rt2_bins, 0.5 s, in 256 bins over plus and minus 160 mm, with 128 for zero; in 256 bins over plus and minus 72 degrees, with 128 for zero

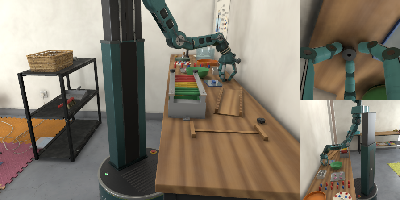R 269 471 18, 0 -1 -100, -72 -70 1, 33, tips 0 -25 152, 22 12 152, -21 12 152. Base. Camera 1011 -737 355, -73 60 -33, 64 77 -1

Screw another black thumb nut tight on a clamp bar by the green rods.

0 128 128 127 128 128 128 218 128 133 128 124 125 128 132 126 128 128 128 128
